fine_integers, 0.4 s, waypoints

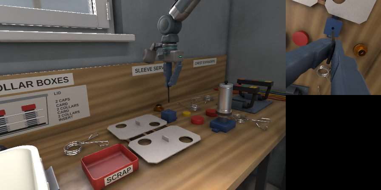R 677 -120 950, 1 0 -100, 95 -32 1, 5. Camera 360 553 1099, 55 -80 -25, -83 -56 -4
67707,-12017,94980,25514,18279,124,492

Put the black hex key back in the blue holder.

67641,-12011,90811,25573,18313,198,0
